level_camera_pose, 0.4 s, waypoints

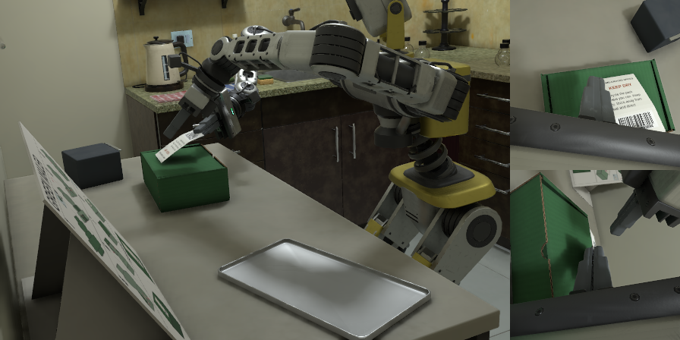R -147 319 1343, -49 20 -84, -25 -96 -9, 0. L -203 296 1263, -67 75 2, 3 0 100, 0. Base. Camera 447, -2 30 95, 100 7 0
R463580586451520416475404491000 L449574566433575502503500600000 B500500500

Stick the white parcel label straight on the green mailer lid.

R463586586451520415475403491000 L444577574433574502503500600000
